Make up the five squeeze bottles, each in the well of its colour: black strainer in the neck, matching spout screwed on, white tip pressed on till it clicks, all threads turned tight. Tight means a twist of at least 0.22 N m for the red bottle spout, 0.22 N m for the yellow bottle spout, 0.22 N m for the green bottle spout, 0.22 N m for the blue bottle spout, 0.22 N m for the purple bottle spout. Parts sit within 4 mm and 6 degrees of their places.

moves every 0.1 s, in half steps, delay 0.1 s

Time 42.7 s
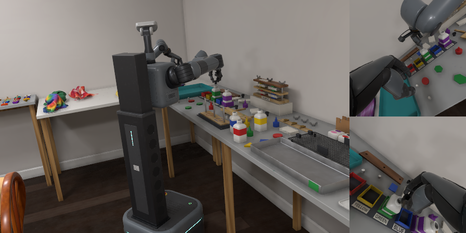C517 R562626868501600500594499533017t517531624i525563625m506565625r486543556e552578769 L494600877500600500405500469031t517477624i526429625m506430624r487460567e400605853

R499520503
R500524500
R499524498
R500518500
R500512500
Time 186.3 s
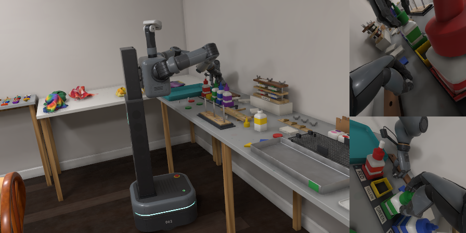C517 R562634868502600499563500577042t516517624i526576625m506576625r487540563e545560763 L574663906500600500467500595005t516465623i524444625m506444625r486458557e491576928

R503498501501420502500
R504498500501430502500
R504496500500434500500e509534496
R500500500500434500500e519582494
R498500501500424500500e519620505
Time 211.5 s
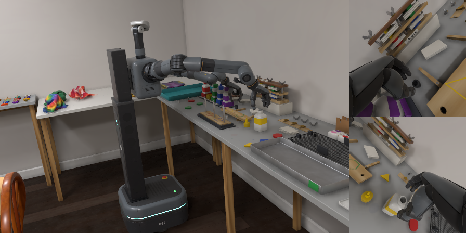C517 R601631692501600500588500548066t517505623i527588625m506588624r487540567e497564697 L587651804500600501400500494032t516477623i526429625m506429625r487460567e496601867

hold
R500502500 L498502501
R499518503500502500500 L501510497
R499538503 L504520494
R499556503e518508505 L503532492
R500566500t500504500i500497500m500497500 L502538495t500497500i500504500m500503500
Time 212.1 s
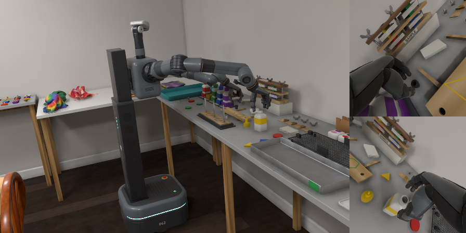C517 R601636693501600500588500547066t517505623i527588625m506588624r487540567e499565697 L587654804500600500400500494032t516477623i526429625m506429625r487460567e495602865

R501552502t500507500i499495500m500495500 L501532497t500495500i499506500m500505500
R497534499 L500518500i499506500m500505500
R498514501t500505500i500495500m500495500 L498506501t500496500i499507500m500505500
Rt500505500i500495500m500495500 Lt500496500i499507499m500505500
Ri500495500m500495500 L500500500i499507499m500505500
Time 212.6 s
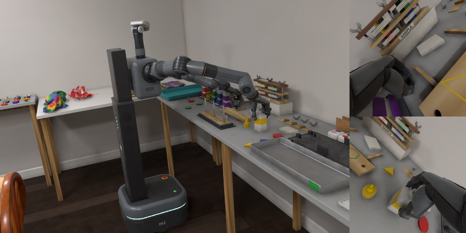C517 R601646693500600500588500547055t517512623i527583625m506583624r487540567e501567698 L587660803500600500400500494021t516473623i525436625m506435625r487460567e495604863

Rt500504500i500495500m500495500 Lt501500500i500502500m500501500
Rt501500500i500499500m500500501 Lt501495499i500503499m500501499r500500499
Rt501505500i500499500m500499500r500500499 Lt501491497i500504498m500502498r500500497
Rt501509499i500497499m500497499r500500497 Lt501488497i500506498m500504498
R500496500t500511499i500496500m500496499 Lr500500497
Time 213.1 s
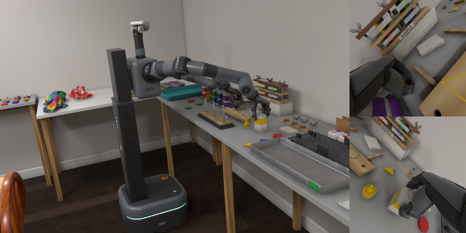C517 R601646693501600500588500547050t517513623i527579625m506580625r487540567e501567698 L587660803500600500400500494018t517473624i525439625m506437624r487460566e495604863

R498484505i500495500m500496499r500500497 Lm500505499r500500497
R497466514t500511499i500494500m500494499r500500497 L498496501r500500497
R493444529r500500497 L496482506r500500497
R489432544r500500497 L495464513
R486430563500502500500 L490432526r500500497e507470545
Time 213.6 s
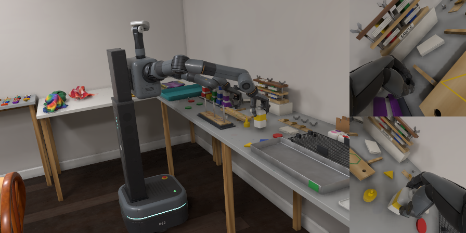C517 R600638697501600500588500547047t516515623i526579625m506579625r487540561e496563696 L587658803500600500400500494017t516472623i525439625m506437625r487459561e495603866

R481434582r500500497 L486404539498502501500
R478448599500502500500 L485382546
R474460611 L483376547500504500500r500499498
R472468621503502501500r500501498 L482378545
R472468626503504501500 L483386542501502502500e497446543
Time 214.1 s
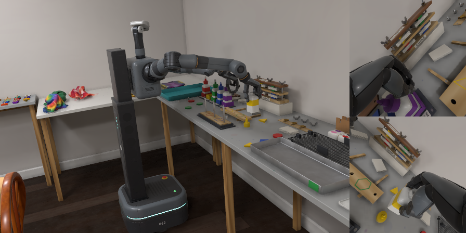C517 R595625718501600499589500545047t516515623i526579625m506579625r487540558e488559694 L583634813501600500400501496017t516472623i525439625m506437625r487459558e495595878

R470466626 L483406540501502502500r500499499e494458537
R470464626500502500500r500502499 L482432545501504502500e489472540
R470466626500502500500 L479462562
R471466628502504499500 L471480580500504500500
R471466628 L461496602500506500500
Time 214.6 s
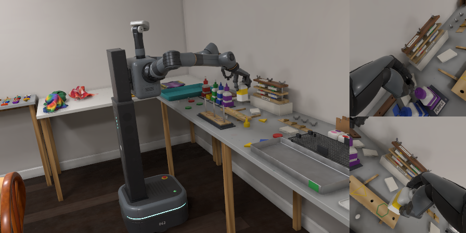C517 R587616752501600499590500543047t516515623i526579625m506579625r486543556e489558695 L579612825500600500400500498017t516472623i525439625m506437625r486458556e493586890

R471464630501502502500 L454498620500506500500
R471466630501502502500e564506533 L453498627501506502500e428510595
R471466628 L453498627501508502500e419500590
R470466626502502499500 L452498625499508503500
R469466625502504499500 L451498624501508502500
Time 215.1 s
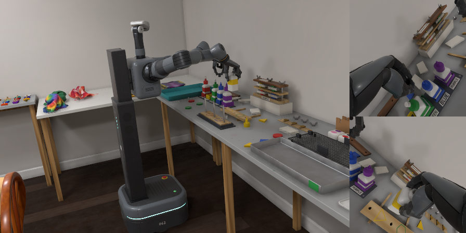C517 R579606786501600500591500541047t516515623i526579625m506579625r486543556e503560702 L567611856501600500400501504017t516472623i525439625m506437625r486458556e475589914

R472466626500504500500 L453496623500506500500
R472466627 L454496625500506500500
R471476628500502500500e567492595 L455498627501508502500
R470486631e561490605 L452498625501508502500
R470494631502502499500e553496612 L452496625500506500500
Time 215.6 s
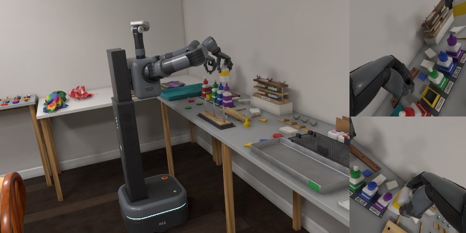C517 R571598823501600500593499538047t516515623i526579625m506579625r486543556e526559729 L553611893500600500401500512017t516472623i525439625m506437625r486458556e446587931

R470500631502504499500e542496617 L451496624500506500500
R470500631 L453498623499506503500
R469500629500502500500 L455496618501506502500
R469500625500502500500 L461496602500506500500
R472502617e496496617 L470496581500504500500
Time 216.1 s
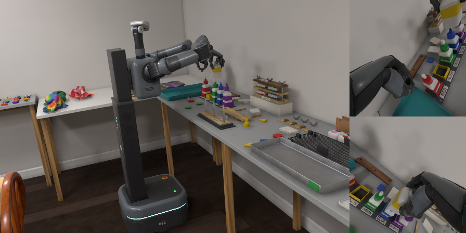C517 R563597855501600500593500536047t516515623i526579625m506579625r486543556e533559755 L542610922500600500401500517017t516472623i525439625m506437625r486458556e431583934

R476508595501502497500e489498596 L480498554501502502500
R482520573e490508572 L488498532501502502500
R488546553e494520551 L495500513
R493572540503500501500e498530540
R494598535e500544535
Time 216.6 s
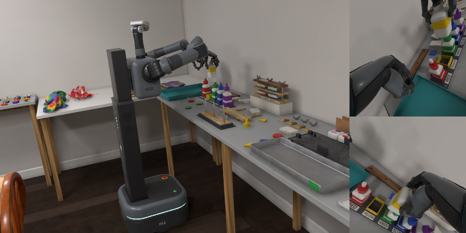C517 R557602879501600499594499534047t516515623i526579625m506579625r486543556e531560779 L536610936500600499402500519017t516472623i525439625m506437625r486458556e426581934

R492612536e498552536
R490606533e495548535 L500500500
R492584527 L496500502
R495556518
R496534511
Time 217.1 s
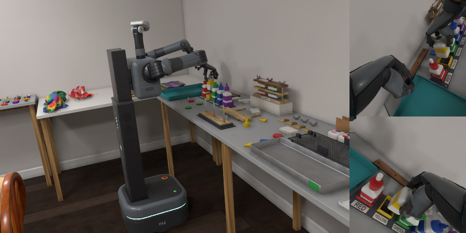C517 R555628888501600500594499534047t516515623i526579625m506579625r486543556e530572788 L536610936500600500402500519017t516472623i525439625m506437625r486458556e426581934

R500514504
R500504500
R499500498500502500500
hold
Rt502511499
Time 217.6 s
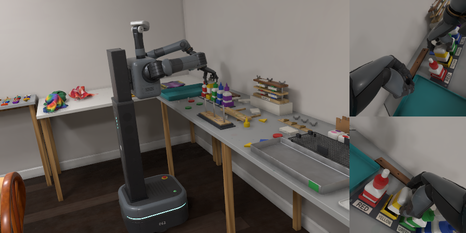C517 R555633890501600500594499533047t516515623i526579625m506579625r486543556e529575790 L536610936500600500402500519017t516472623i525439625m506437625r486458556e426581934

R500498500
R502498499 L502500499
R502502499t501515498i499492499m500493498
R500508500t501516498m500492498
R497516499t501517498i499491499
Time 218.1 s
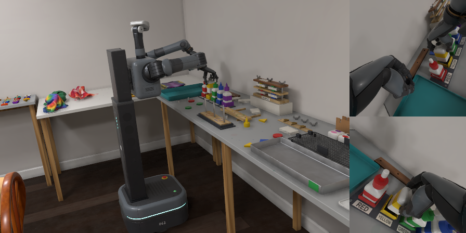C517 R555633890501600500594499533047t517515623i526579625m506579625r486543556e529575790 L536610936500600500402500519017t516472623i525439625m506437625r486458556e426581934

R497520499 Lt500490498m500505498r500499500
R500528500
R502536499
R500538500
R498532501
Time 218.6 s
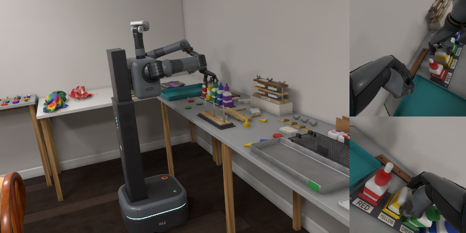C517 R555641889501600500594499533047t517516624i526579625m506579624r486543556e529580790 L536610936500600500402500519017t516472623i525439625m506437625r486457556e426581934

R500518500 L499498498
R499508498
hold
hold
L500500500
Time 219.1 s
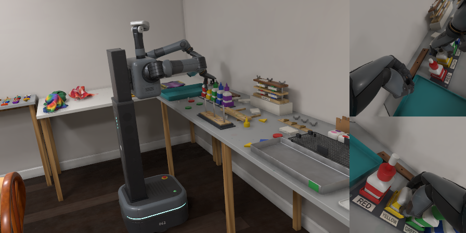C517 R555645890501600500594499533047t517516624i526579625m506579624r486543556e529581791 L536610936500600500402500519017t515472623i525439625m506437625r486457556e426581934

Lt502490497m500505497
hold
R501498497
hold
hold
hold
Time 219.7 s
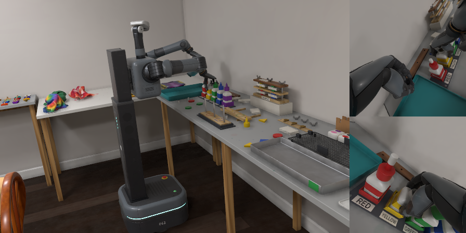C517 R555644889501600500594499533047t517515624i526579625m506579624r486543556e529581790 L536610936500600500402500519017t516472623i525439625m506438624r486457556e426581934

R500498500t500508499i500496499m500496499
Rt501500500i500499500m500499500
Rt500499500i500501500m500501500
R500498500t500499500i500502500m500502500
R502484495t500499500i500502500m500503500e502482495
R504462489500498500500t500498500i500503500m500503500 L501500497
R512434477500494500500t500491500i501508500m500508500r500499504 L504500485500498500500
R520416465500490500500t500503500i500497500m500497500r500497511 L511502469500496500500
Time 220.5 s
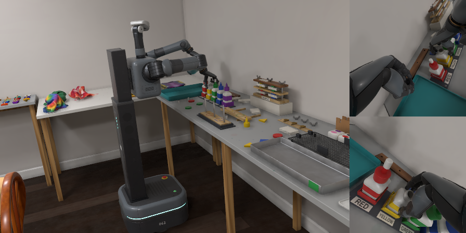C517 R556639888501600500594499534054t517512624i527582625m506582624r486543556e530578789 L537610936500600500402500519017t516472623i525439625m506438624r486457556e426581934

R529412450500486500500t500505500 L522504440502492499500
R533420440500484500500t500505500i500495500m500495500 L531506415502486499500
R536436432498484501500t500505500i500496500m500495500e511462421 L536506397500484500500
R536452428498484501500i500498500m500498500r500501500 L537508395500484500500e548516495
R542470416500480500500t500501500 L534512407499486498500e545512493
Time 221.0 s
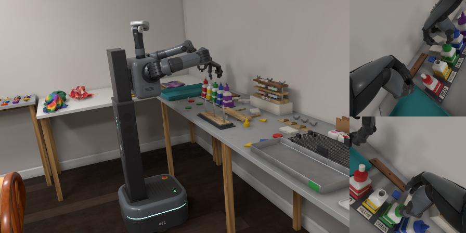C517 R564619873501600500589499546047t517515624i526579625m506578625r487540567e534568772 L544611916500600500400500509017t516472623i525439625m506438624r486457556e432583934

R547486401500478500500t500501500i500498500m500499500 L527518423499488498500e544516492
R549494387498476501500t500505499i500496499m500496499r500500499 L523534431500488500500
R550494380498476501500t500502500i500499500m500499500r500499500 L521550434500490500500
R546492380501476502500t499500500e474490396 L520554441499492498500
R540496382500478500500t500498500 L518548451499492498500
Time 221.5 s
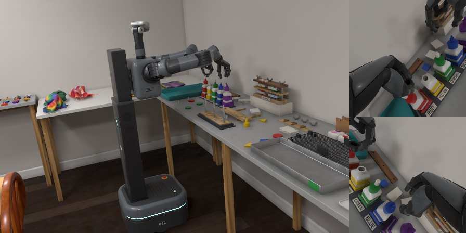C517 R578615842501600500575499566041t517518624i526576625m506576624r487540566e531566738 L551621894500600500400500497017t516472623i525439625m506438624r486457556e445591931

R535506385500480500500 L511534465500494500500
R532520384498480501500 L506522478
R533528379498482501500 L505510491500498500500
R531534375498482501500
R526534373498482501500e451494438
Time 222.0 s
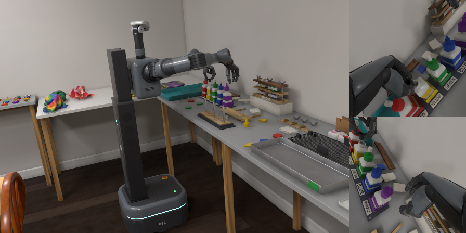C517 R586619813501600500564499577043t517517623i526576625m506576624r487540567e523566720 L553627889500600500400500494017t516472623i525439625m506438624r486457556e449594929

R521534369498484501500
R518532366500486500500
R514534367500486500500 L499500498
R510534367498488501500
R506534369498488501500
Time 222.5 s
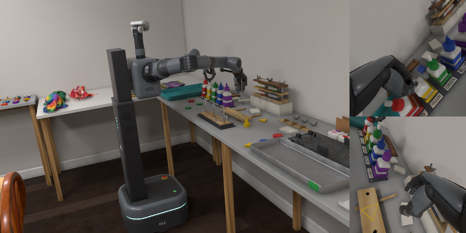C517 R591628778501600500552499585043t517517623i526576625m506576624r487540567e510566705 L553627889500600500400500494017t516472623i525439625m506438624r486457556e449594929

R502534368498490501500
R499532367498490501500
R494532365500492500500
R490532367500494500500
R487534368498496501500
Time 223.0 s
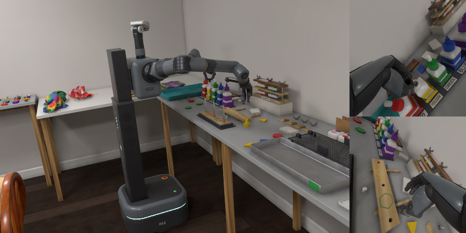C517 R591637743501600500545499589043t517517623i526576625m506576624r487540567e501566699 L553627889500600500400500494017t516472623i525439625m506438624r486457556e449594929

R487532375498496501500 Lm500504499
R485526391
R486520412
R490514441498498501500 L499500503
R494510466
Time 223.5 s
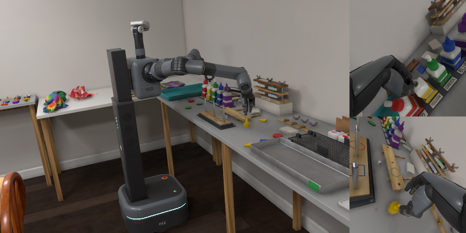C517 R588644714501600500543500590043t517517623i526576625m506576624r487540567e498567696 L553627889500600500400500494017t516472623i525439625m506437624r486457556e449594929

R497504484e503498503
Re503494503
hold
hold
L499500498
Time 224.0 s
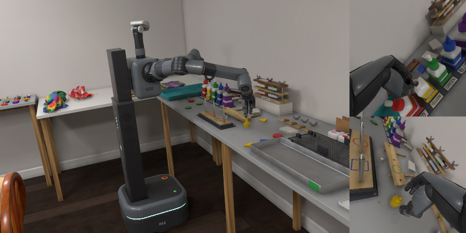C517 R587645711501600499542500591043t517517623i526576625m506576624r487540567e499567697 L553627889500600500400500494017t516472623i525439625m506437624r486457556e449594929

hold
R496510502 L503500497
R493526505 L507504491
R492546508 L506510489
R495562509 L504518494
R496560506502500499500t500505500i500495500m500495500 L501522497
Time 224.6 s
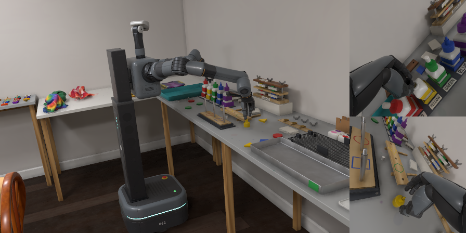C517 R586652712501600499542500591043t517517623i526576625m506576624r487540567e500569697 L554628887500600500400500494017t516472623i525439625m506437624r486457556e450596929

R499544503 L500524500
R498524501t500505500i500495500m500495500 L500520500
Rt500504500i499495500m500495500 L500516500
R500502500t500504500i500495500m500495500 L498510501
R500500500t500504500i499495500m500495500
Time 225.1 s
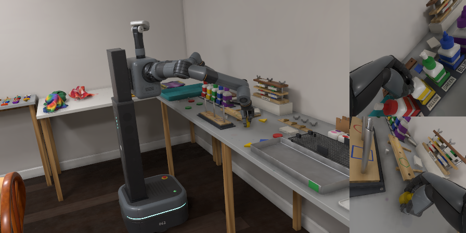C517 R586660712501600500542500591032t517522624i526571625m506571625r487540567e502572698 L555633887500600500400500494017t516472623i525439625m506437624r486457556e450598928

Rt500501500i500499500m500499500
Rt500506499i500498499m500499499r500501499
Rt501510498i500496499m500497499r500500497
Rt501511497m500496498
Rt501511498i500494499m500494499r500500497
Rm500494498r500500497
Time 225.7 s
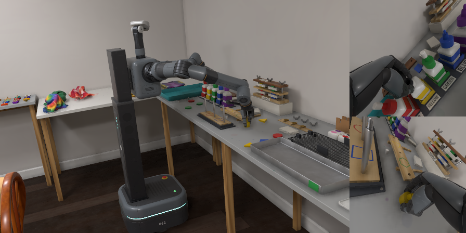C517 R586660712501600500542500591029t517524623i526569625m506569625r487540564e502572698 L554634887500600500400500494017t516472623i525439625m506437624r486457556e450598928

Rr500500497
Rr500500497
hold
R500492504r500501497 Lt501495499i500503499m500502499
R500476509 L500498500t500501500i500501500m500501500
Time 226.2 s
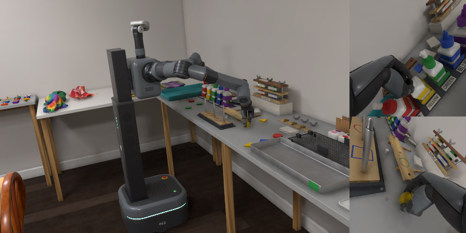C517 R586660712501600500542500591028t517523624i525568625m506568624r487540560e502572698 L554634887500600500400500494017t516472623i525439625m506437624r486457556e450598928

R497458519500498500500 Li500499500m500499500
R496446530t501511498r500501498 L500500500t500501500i500498500m500498500
R491448550500496500500 L500496500t500501500i500497500m500497500
R489458570500494500500 L500486500t500502500i500497500m500497500
R486464593500492500500 L497478508500502500500t500505500i501495500m500495500r500501501
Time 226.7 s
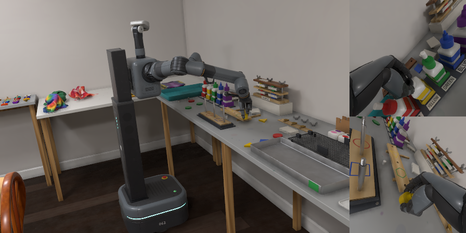C517 R584648723501600500540500592028t517524624i525568625m506568624r487542557e497566696 L554632887500600500400500494022t516474623i525436625m506434624r486457556e450597928

R483462612500490500500 L490474522t500510500i501488500m500490500r500501505
R482458624500490500500 L482462545500506500500t501508500i501488500m500491500r500503506
R481456626500490500500 L472444571500510500500m500493500r500502507
R480456624500488500500 L467438589500514500500r500501505
R480456624502488499500 L463446595500516500500r500500504
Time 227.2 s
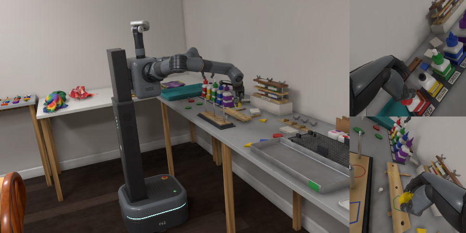C517 R579638755501600499531501595028t517524624i525568625m506568624r487542556e497564697 L549621901500600500400500501043t517483623i526423625m506424624r487460564e440589932

R480456624503490501500e529498518 L461456602500516500500
R481458622501490502500 L459462612500516500500
R481456622500490500500 L459466612500516500500r500500501
R481458622500490500500 L463474597499516503500
R482456624502490499500 L473480573501512502500
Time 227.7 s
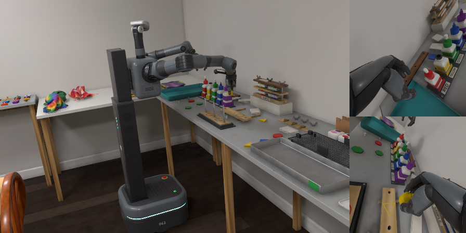C517 R574627784501600499523501597028t517524624i525568625m506568624r487542556e505564701 L539612927501600500401501514044t517483623i526423625m506423624r487460566e428582934

R481456622502490499500 L483486547500508500500
R481458622502490499500e558502558 L491494524
R482458624502490499500e557496567 L496496511
R482464624500488500500e557498576 Le501494502
R480474624500488500500e556502583 L500500500
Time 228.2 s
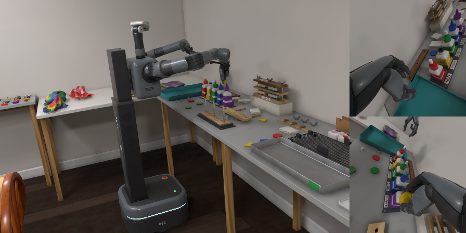C517 R569616817501600500513500599028t517524624i525568625m506568624r487542556e520566715 L536609936501600499402501519044t517483623i526423625m506423624r487460567e425580934

R481484626502490499500e550502590 L498500501
R480494629502490499500
R480498629502490499500
R480498631502490499500
R482496624502490499500e520502611
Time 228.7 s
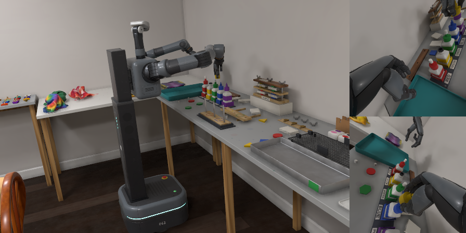C517 R563613852500600500503500600028t517524624i525568625m506568624r487542556e532567741 L536609936500600500402500519044t517483623i526423625m506423624r487460567e425579934

R483498612501490497500e509498607
R487508595501492497500 L501500497
R489526581502494499500
R492540571502494499500
R493546564502494499500
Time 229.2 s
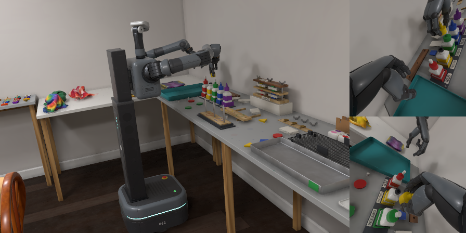C517 R559616879501600500495500600028t517524624i525568625m506568624r487542556e535569768 L536609936500600500402501519044t517483623i526423625m506423624r487460567e425579934

R493540553502496499500
R494530535
R497516519502498499500
hold
hold
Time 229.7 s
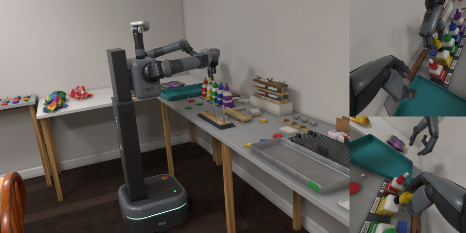C517 R557624889501600500492500600028t517524624i525568625m506568624r487542556e533575781 L536609936500600499402500519044t517483623i526423625m506423624r487460567e425579934

hold
hold
R493504499t501515496i499492498m500493498r500501500
R487508499t501516496e502490499 L498500501
R484510498498500501500t501517496i499491498m500492498e500494496
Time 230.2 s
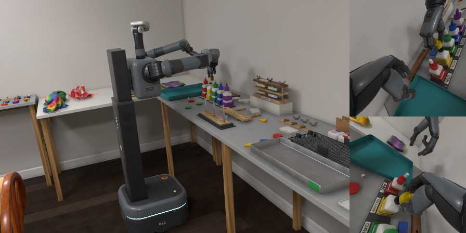C517 R557624889501600501492500600028t517524623i525568625m506568624r486542556e533575780 L536609936500600499402500519044t517483623i526423625m506423624r487460567e425579934

R487508499
R492516497
R497520499
R500518500
R502510499
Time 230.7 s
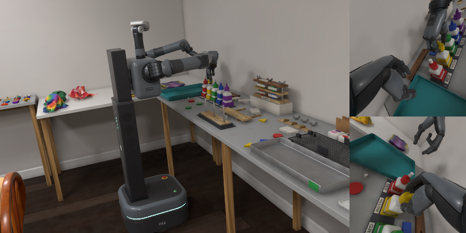C517 R555629889501600500492500600028t517524623i525568625m506568625r486543556e533576780 L536609936500600499402500519044t517483623i526423625m506423624r487460567e425579934

hold
R499500498
hold
R500500500 L502500499
hold
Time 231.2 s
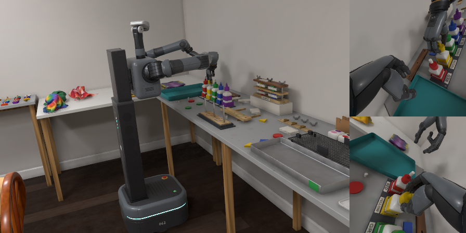C517 R555629888501600500492500600028t517524623i525568625m506568625r486543556e533576780 L536609936500600499402500519044t517483623i526423625m506423624r487460567e425579934

R500504500
R500510500
R497510499
R498508501499506498500
R500504500499534498500
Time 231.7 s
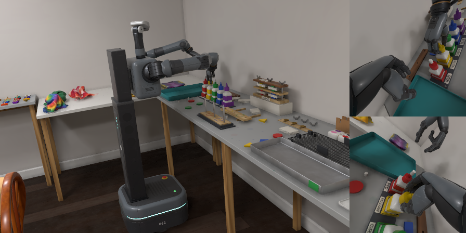C517 R555631889501600500492500600028t517524623i525568625m506568625r486543556e533577780 L536609936500600499402500519044t517483623i526423625m506423624r487460567e425579934

R500502500500564500500
R497500499500578500500e503490486
R497500499502588499500 L499498498
R500500500502598499500
R501500502500606500500
